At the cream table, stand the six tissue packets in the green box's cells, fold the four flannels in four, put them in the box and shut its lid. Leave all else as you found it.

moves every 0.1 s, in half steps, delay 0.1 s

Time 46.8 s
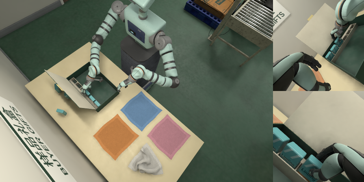C566 R419796370494596471434475429020t514523605i518556605m504555605e434759474 L489765368485598491583517553044t513489604i518433605m503433605e584754381

R501506504498500502500
R501504504
R501502504
hold
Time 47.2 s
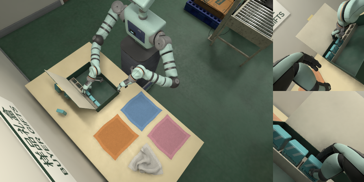C566 R419798370493595470434473430020t514523604i517555605m504555605e434760475 L489766368486599491583517553044t513489604i518433605m503433605e584754381

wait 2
Rt500504499i500498499m500499499
Rt500499500i500500501m500499500
Ri500501500m500501500
Rt500498500i500502500m500502500
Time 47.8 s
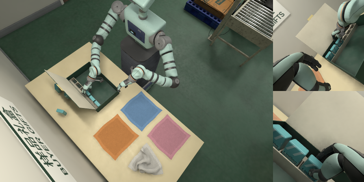C566 R419798370493595470434473430021t514522605i517556606m504556605e434760475 L489765368485599491583517553044t513489604i518433605m503433605e584754381

Rt500498500i500502499m500503500
Rt500497500i500503500m500503500
R500496502t500497500i500503500m500503500
Ri500503500
